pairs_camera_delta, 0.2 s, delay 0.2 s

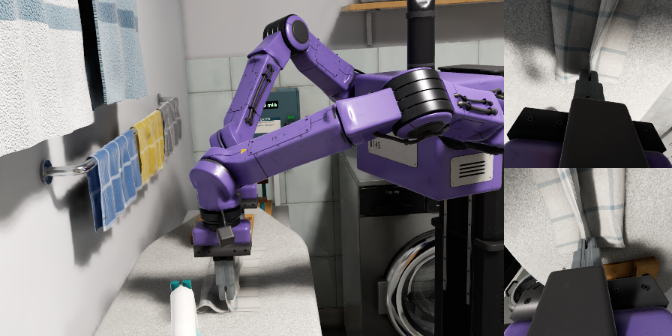R -30 153 1268, 7 97 23, -100 5 7, 3. L -44 214 1015, 6 97 23, 100 -5 -7, 3. Base. Camera 612, -7 -97 -23

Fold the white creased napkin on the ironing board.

R: position x=-10 y=+13 z=+5 rotation rx=+0.1 ry=+0.0 rz=+0.1 grip=+3 | L: position x=-10 y=+13 z=+3 grip=+3 | base forward=+0 left=+0 turn_left=+0.0
